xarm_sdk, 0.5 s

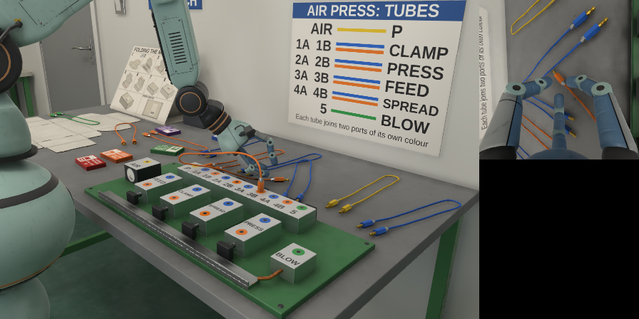R 474 -291 35, 43 -57 -70, -43 56 -71, 27, tips 0 -21 147, 19 11 147, -19 11 147. Base. Camera -382 -778 406, 78 52 -34, 55 -83 0
arm.set_servo_cartesian([473.7, -290.8, 34.7, -134.6, -0.3, -142.8])
arm.set_gripper_position(163)
arm.move_thumb(0.0, -21.4, 147.1)
arm.move_index(19.0, 10.7, 146.8)
arm.move_middle(-18.9, 10.8, 146.6)
base.move(0.0, 0.0, 0.0)

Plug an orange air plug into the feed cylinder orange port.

arm.set_servo_cartesian([491.5, -304.8, 18.0, -134.0, -0.3, -145.3])
arm.move_index(19.0, 10.5, 146.8)
arm.move_middle(-19.3, 11.2, 146.5)
base.move(-0.1, -0.1, 0.0)
